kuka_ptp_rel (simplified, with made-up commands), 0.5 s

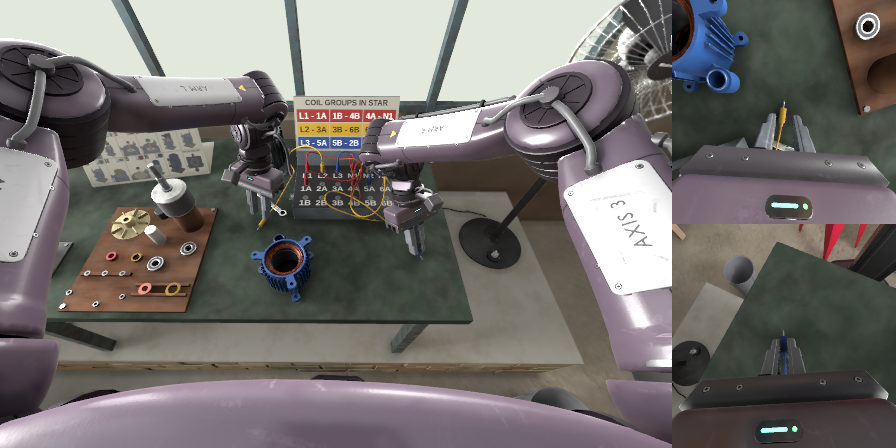R joints 99 1 -141 64 -80 43 107, 469 -175 19, -45 -28 -85, -54 84 0, 9. L joints 101 16 -130 64 -76 31 111, 543 205 45, -24 10 -97, 39 92 0, 23. Torso joints 637. Base. Head 2 55. Camera 129 3 589, 57 2 -82, 4 -100 0

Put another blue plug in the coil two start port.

R: PTP_REL {A1 2.08, A2 1.01, A3 0.56, A4 2.51, A5 0.13, A6 -0.13, A7 0.66}
R: GRIP(0.0)
L: PTP_REL {A1 -0.85, A2 -0.25, A3 -0.29, A4 -0.01, A5 0.88, A6 -0.68, A7 -0.83}
L: GRIP(19.3)
